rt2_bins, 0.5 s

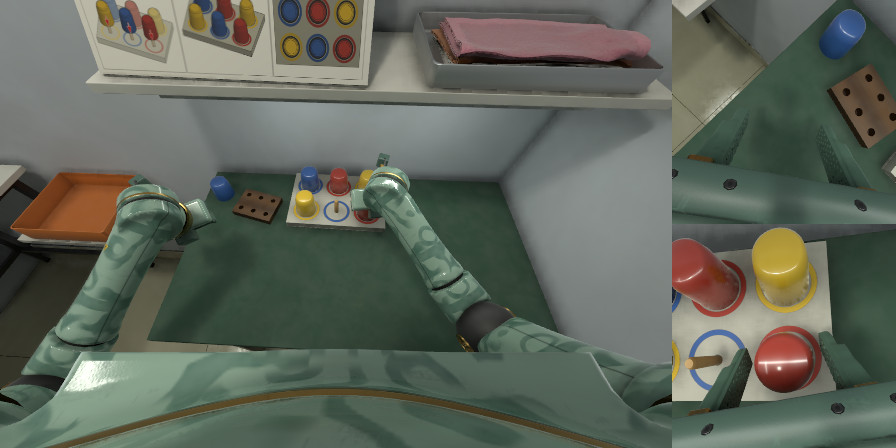R 524 -88 63, 50 4 -87, 9 -100 1, 70. L 418 331 119, 44 24 -87, 49 -87 1, 70. Base. Head 0 58. Camera 120 0 604, 53 0 -85, 0 -100 0

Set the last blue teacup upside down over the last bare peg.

0 113 127 155 128 128 128 93 128 128 128 128 128 128 92 128 128 128 128 128
